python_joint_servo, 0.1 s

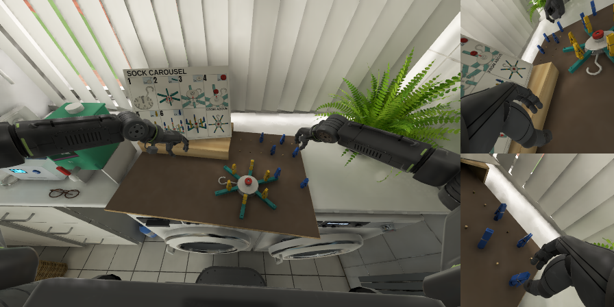R joints 80 55 -94 91 56 -48 45, 612 -283 94, 2 -1 -100, 100 8 2, 25, tips 13 20 105, 19 58 105, 5 58 105, -9 33 56, -18 33 50. L joints 103 60 -121 106 93 -33 -2, 525 220 124, 0 0 -100, -71 70 0, 36, tips 12 -15 104, 20 -63 105, 6 -64 105, -8 -34 55, -18 -33 50. Torso joints 805. Base. Head 2 49. Camera 132 3 582, 65 3 -76, 4 -100 0
right.servo_j([1.388, 0.968, -1.641, 1.591, 0.985, -0.829, 0.781])
right.gripper.move(0.025)
right.move_thumb(0.013, 0.020, 0.105)
right.move_index(0.019, 0.058, 0.105)
right.move_middle(0.005, 0.058, 0.105)
right.move_ring(-0.009, 0.033, 0.056)
right.move_little(-0.018, 0.033, 0.050)
left.servo_j([1.805, 1.051, -2.106, 1.845, 1.624, -0.576, -0.042])
left.gripper.move(0.036)
left.move_thumb(0.012, -0.015, 0.104)
left.move_index(0.020, -0.063, 0.105)
left.move_middle(0.006, -0.064, 0.105)
left.move_ring(-0.008, -0.034, 0.055)
left.move_little(-0.018, -0.033, 0.050)
torso.move(0.805)
base.move(0.000, 0.000, 0.000)
head.move(0.039, 0.860)

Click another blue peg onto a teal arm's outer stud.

right.servo_j([1.378, 0.961, -1.642, 1.581, 0.965, -0.825, 0.797])
left.gripper.move(0.035)
left.move_thumb(0.013, -0.015, 0.104)
left.move_middle(0.006, -0.063, 0.105)
left.move_little(-0.017, -0.033, 0.049)
